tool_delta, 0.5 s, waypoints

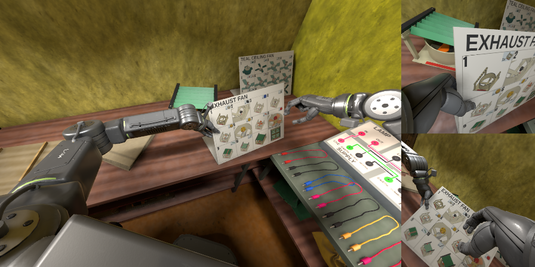R 312 327 362, -27 94 20, -47 -31 82, 25, tips 13 20 104, 20 58 105, 6 58 105, -9 34 55, -18 33 50. L 74 468 422, 78 62 -10, 27 -49 -83, 0, tips 13 -34 104, 14 -43 104, 4 -43 104, -11 -42 103, -24 -42 92. Base. Head 14 49. Camera 1417, 0 75 66, 100 0 0

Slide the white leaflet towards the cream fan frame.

R500500500500499501499t500501500i500500500m500500500r500500500l499500499 L457499456502501498500t503473486i502512494m500506497r502508496l500499500 B500500500 E499500
